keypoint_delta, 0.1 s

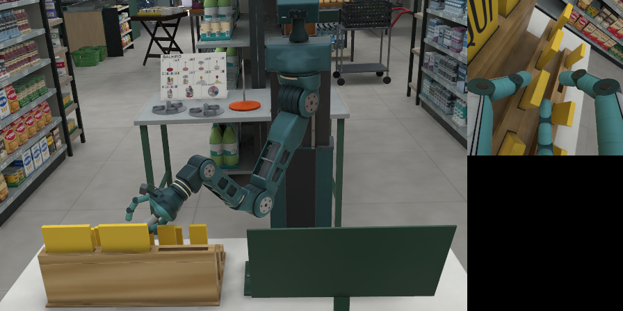R -305 675 1195, -80 60 4, 5 0 100, 42, tips 0 -29 152, 25 15 152, -25 15 152. Base. Camera 1696, -2 37 93, 100 5 0

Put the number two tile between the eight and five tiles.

R500510499502500522499501478t500512500i490494500m510494500 B500500500
